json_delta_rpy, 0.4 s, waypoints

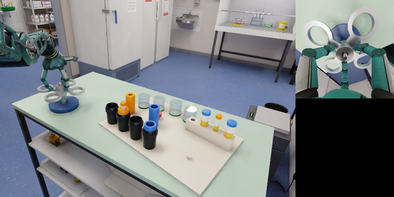R 590 357 112, 1 -3 -100, -93 -38 0, 60, tips 0 -38 152, 33 19 152, -32 19 152. Base. Camera -14 -369 528, 80 36 -48, 42 -90 3

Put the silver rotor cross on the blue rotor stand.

{"arm": {"position": {"x": 0.8, "y": -4.7, "z": 23.4}, "rotation": {"roll": -0.1, "pitch": 0.2, "yaw": -0.3}, "grip": 0.42, "thumb": {"thumb_x": 0.0, "thumb_y": -1.8, "thumb_z": 0.5}, "index": {"index_x": 1.0, "index_y": 0.5, "index_z": -0.2}, "middle": {"middle_x": 0.1, "middle_y": -0.1, "middle_z": 0.3}}}
